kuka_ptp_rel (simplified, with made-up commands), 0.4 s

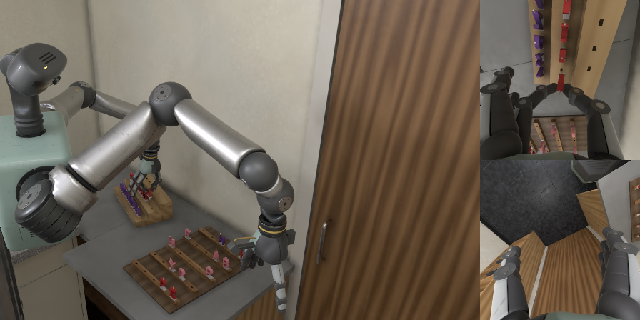R joints 128 -11 112 97 71 35 95, 501 -451 1297, 0 0 -100, 0 100 0, 126, tips 0 -75 145, 23 74 147, 0 74 147, -23 74 147. L joints 90 70 -116 85 -68 3 -67, 452 526 1002, -7 0 -100, 99 13 -7, 5, tips 0 12 144, 23 -78 145, 0 -10 146, -23 -77 145. Torso joints 932. Base. Camera 101 -1130 2006, 38 81 -45, 92 -40 5

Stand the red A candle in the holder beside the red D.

R: PTP_REL {A1 0.29, A2 -0.06, A3 -0.11, A4 0.00, A5 0.17, A6 0.28, A7 0.08}
L: PTP_REL {A1 -0.51, A2 -0.04, A3 -0.68, A4 -0.82, A5 1.15, A6 0.25, A7 -0.66}
L: GRIP(0.0)
SET_torso({t1 -2.5})
